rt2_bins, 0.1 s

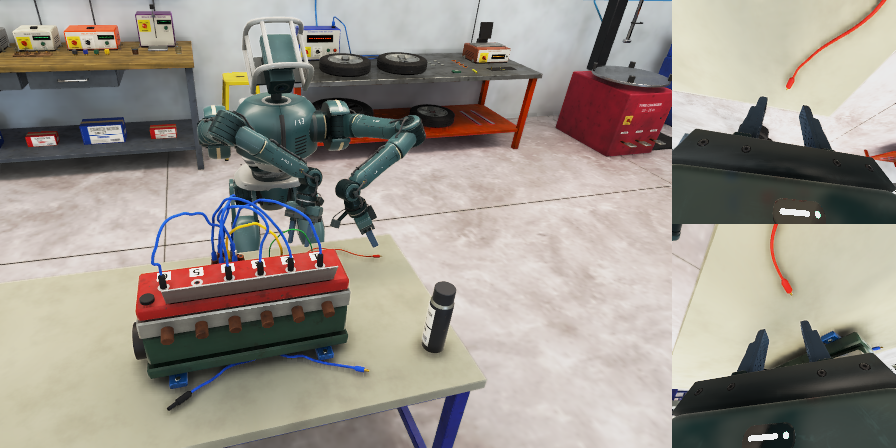R 409 -1 91, 37 -25 -90, 56 83 0, 46. L 440 238 87, 3 44 -90, -100 6 -1, 46. Base. Camera 1606 -260 954, -80 25 -54, 27 96 5

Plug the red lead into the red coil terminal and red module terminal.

0 127 131 125 125 122 140 149 127 131 126 135 128 123 149 128 128 128
